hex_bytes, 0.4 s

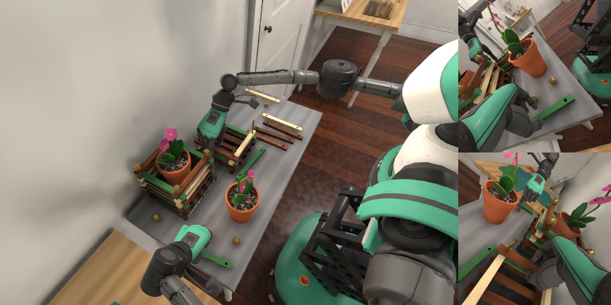R -47 623 506, -1 100 -2, -52 -2 -85, 11, tips 15 28 124, 15 65 126, 7 43 70, -10 41 63, -22 40 58. L -73 672 180, 0 100 -1, -39 -1 -92, 11, tips 15 -29 124, 15 -65 125, 6 -43 74, -10 -40 66, -21 -39 60. Base. Camera 1514, 0 79 61, 100 0 0

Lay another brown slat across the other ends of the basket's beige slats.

9516105F7800800800E148008008008008008007F97FB81D8008008118037F980D800800800800800800E2E800800800800800800800800800800800800800800800800800800
